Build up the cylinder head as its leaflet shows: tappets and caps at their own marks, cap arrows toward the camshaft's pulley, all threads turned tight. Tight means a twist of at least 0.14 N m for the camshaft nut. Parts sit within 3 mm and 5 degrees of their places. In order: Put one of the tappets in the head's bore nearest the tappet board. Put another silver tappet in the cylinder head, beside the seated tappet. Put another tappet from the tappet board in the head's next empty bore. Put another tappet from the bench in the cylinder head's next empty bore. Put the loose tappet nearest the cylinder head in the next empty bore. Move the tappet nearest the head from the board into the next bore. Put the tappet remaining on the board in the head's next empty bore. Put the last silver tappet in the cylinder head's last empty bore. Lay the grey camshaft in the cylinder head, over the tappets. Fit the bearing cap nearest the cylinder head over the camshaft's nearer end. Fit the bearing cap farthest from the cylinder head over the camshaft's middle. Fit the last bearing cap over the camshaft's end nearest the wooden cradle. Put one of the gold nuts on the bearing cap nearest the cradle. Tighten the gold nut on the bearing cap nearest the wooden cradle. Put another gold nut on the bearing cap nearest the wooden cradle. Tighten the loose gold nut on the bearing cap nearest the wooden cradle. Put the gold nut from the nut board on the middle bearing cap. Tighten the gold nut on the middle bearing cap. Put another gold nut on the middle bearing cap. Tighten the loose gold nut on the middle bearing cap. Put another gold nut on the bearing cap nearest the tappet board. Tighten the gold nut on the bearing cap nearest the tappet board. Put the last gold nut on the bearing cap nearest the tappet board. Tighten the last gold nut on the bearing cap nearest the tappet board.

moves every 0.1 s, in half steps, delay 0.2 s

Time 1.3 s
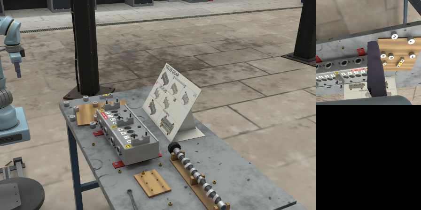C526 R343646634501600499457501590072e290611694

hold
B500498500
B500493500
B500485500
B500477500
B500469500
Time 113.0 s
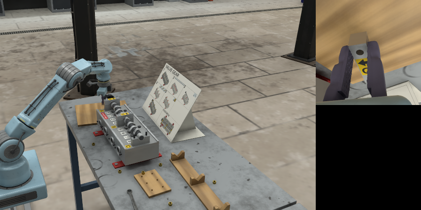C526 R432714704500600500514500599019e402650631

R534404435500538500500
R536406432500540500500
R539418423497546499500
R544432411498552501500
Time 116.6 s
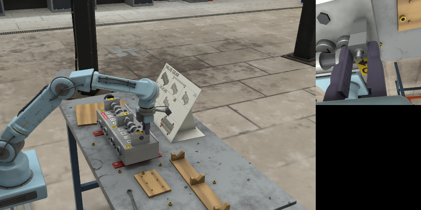C526 R494693577501600501544500410019e412638575

R500502500501500502506
hold
R500500500500500500500
R499486498
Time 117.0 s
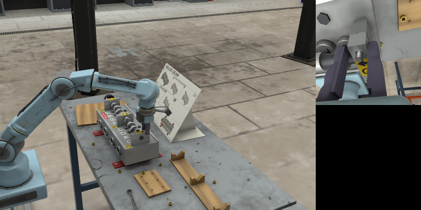C526 R494694577500600501544501410025e412638575

R501464497
R501450497
R501448497
R502460499
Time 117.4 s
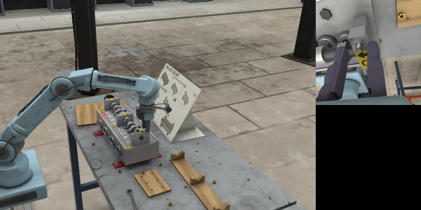C526 R494688576501600501544501410025e412638575

hold
hold
hold
hold
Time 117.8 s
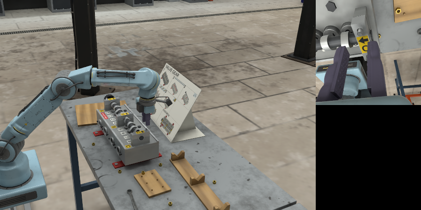C526 R494682576500600501544501410025e413638576

R500500500 B500498500
B500492500
B500483500
B500474500
B500466499
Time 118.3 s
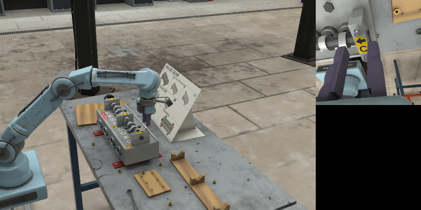C526 R495682574501600501544500410025e413639574

B500458499
B500452499
B500445500
B500441499
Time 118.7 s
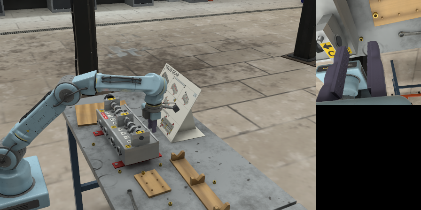C526 R502682560501600501544500410025e419639562

B500437499
B500434499
B500433499
B500432499
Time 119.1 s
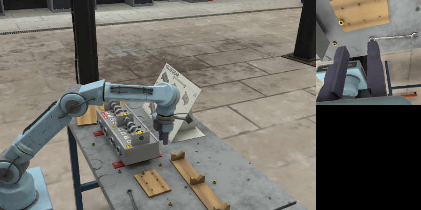C526 R513682535501600501543501410025e430638538

B500434499
B500436499
B500439500
B501443500
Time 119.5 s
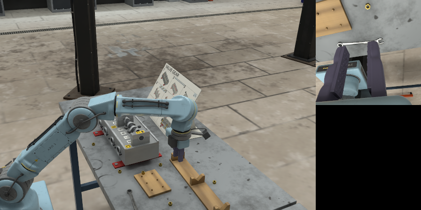C526 R526682508500600501543501410025e443639512

B501448499
B500454499
B500462499
B500470500
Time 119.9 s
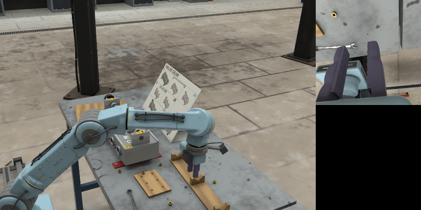C526 R536682486500600501543501410025e454639489

B500478500
B500486500
hold
hold
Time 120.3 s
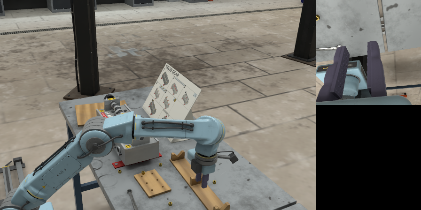C526 R541682475500600501543501410025e460639476

hold
hold
hold
R499502503500496500500
R490514514500474500500
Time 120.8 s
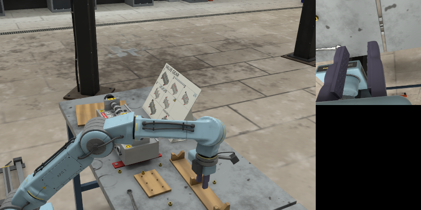C526 R541682475500600501543501410025e460639475

R481530527500448500500
R473542540500424500500
R469548547500410500500
R465550551500406500500
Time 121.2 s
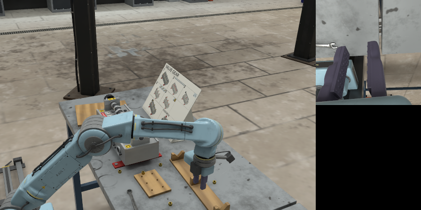C526 R539685478500600501560500420025e458636475

R465552551502404499500
R465552551502404499500e486490490
R465552551500404500500e493494490
R465552551500404500500e498498494
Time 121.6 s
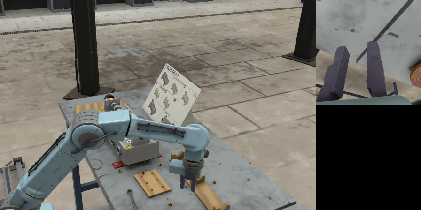C526 R532696488501600500597499477025e453632476

R465552551501404502500e501500496
R465552549501404502500e505504496
R465552551500404500500e508506498
R467552548500406500500
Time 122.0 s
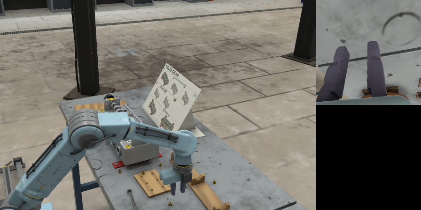C526 R525708499500600500588500548025e452631474

R469550547500410500500
R473542540500424500500
R478530530501444502500
R488516516501470502500
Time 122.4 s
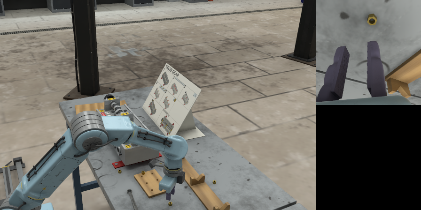C526 R518719510500600500534500594025e454633474

hold
hold
hold
R511520495500484500497
